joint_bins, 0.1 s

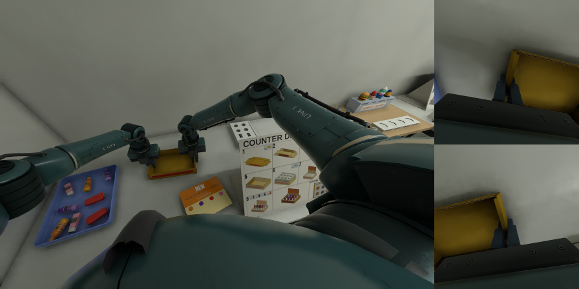R joints 86 14 -124 68 -79 57 -115, 524 -106 18, -1 -1 -100, -24 -97 1, 6. L joints 76 8 -107 48 -89 66 28, 573 85 17, 2 0 -100, -24 -97 -1, 6. Torso joints 444. Base. Head -24 47. Camera 101 -32 572, 62 -28 -73, -41 -91 0

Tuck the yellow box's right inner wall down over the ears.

128 128 128 128 128 128 128 14 128 128 128 128 128 128 128 15 128 128 128 128 128 128
